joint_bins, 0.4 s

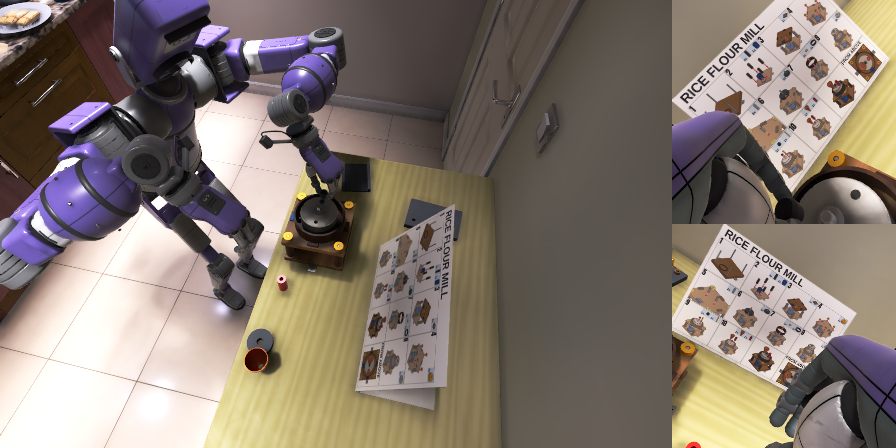R joints 139 67 -80 122 87 -85 47, 458 -216 1162, 1 0 -100, 98 17 1, 14, tips 15 33 125, 21 61 125, 4 61 125, -13 61 122. L joints 127 32 -86 114 66 -85 75, 511 28 1074, 0 0 -100, -99 12 0, 6, tips 15 -33 124, 16 -63 125, 7 -45 63, -10 -42 56. Torso joints 423. Base. Camera 816 -452 1786, -27 48 -83, 86 50 1

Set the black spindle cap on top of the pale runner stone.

128 128 128 128 128 128 128 36 128 128 128 128 128 128 128 128 128 128 128 128 125 126 126 130 123 128 132 0 128 128 128 128 128 128 128 128 128 128 128 128 128 128 128 128
